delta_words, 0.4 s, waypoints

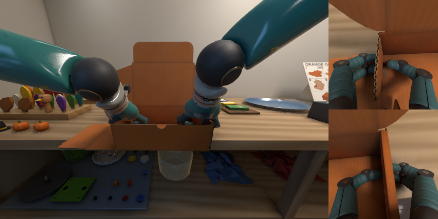R 106 167 342, 7 79 61, 100 -3 -7, 10, tips 0 -11 126, 12 16 130, -12 17 131. L -118 168 368, -1 69 73, 99 9 -7, 12, tips 0 16 128, 12 -15 130, -12 -12 127. Base. Head 0 17. Camera 1079, 0 29 96, 100 0 0

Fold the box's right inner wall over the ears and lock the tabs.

R right 2 down 10 away 1 tipaway 1 ccw 1 tipleft 1 close 10t500500501i500494498m500494498 L left 1 down 7 tipleft 1 open 6t500501501i500499500m500491505 B500500500 E501500
